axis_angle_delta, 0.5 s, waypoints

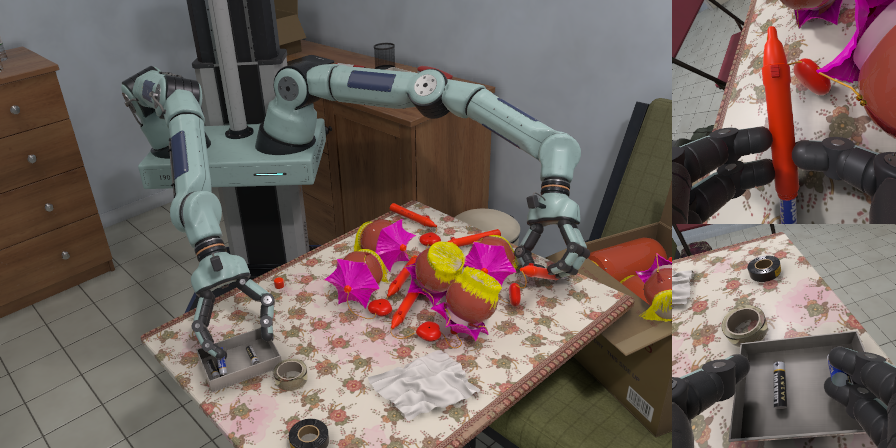R 879 213 769, 64 40 -65, 41 -90 -16, 72, tips 0 -44 177, 15 51 177, -15 50 177. L 655 815 755, 71 -15 -69, -54 -74 -39, 14, tips 0 18 158, 15 -19 159, -15 -18 160. Camera 1802 545 1562, -86 -13 -50, -10 99 -8

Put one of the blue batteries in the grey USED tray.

right position: -0.6 1.6 0.1; rotation: -0.53 -0.70 0.49 0.6; gripper: 6.5; thumb: 0.0 0.0 0.0; index: 0.0 -1.0 0.1; middle: 0.0 -0.8 0.2
left position: 0.0 0.0 0.0; rotation: -0.65 -0.58 0.49 0.1; gripper: 0.0; thumb: 0.0 -1.0 -0.5; index: 0.0 0.9 -0.4; middle: 0.0 1.0 -0.5
